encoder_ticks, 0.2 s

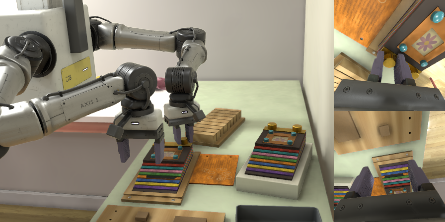R joints 52 72 -49 123 83 -99 -44, 407 -375 143, 0 0 -100, -100 0 0, 70. L joints 84 5 -98 95 83 -82 -151, 441 -86 72, 0 0 -100, -88 -48 0, 24. Torso joints 379. Base. Camera 690 -1206 524, -24 92 -30, 97 23 -6
2639,2870,1485,3443,2989,923,1546,70,3003,2105,934,3127,2993,1113,334,24,379,0,0,2048

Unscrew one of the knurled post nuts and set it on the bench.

2638,2870,1485,3443,2988,924,1546,70,2991,2106,947,3126,2982,1100,656,0,380,0,0,2048
